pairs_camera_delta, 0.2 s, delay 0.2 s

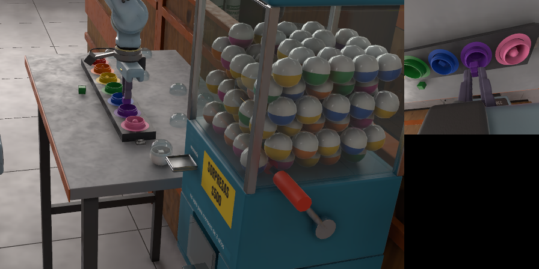R -192 -109 1638, -9 90 43, 36 43 -83, 11. Base. Camera 703, 8 -90 -43

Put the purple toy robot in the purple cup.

position x=+4 y=+3 z=-2 rotation rx=-0.1 ry=+0.0 rz=-0.2 grip=-2 | base forward=+0 left=+0 turn_left=+0.0
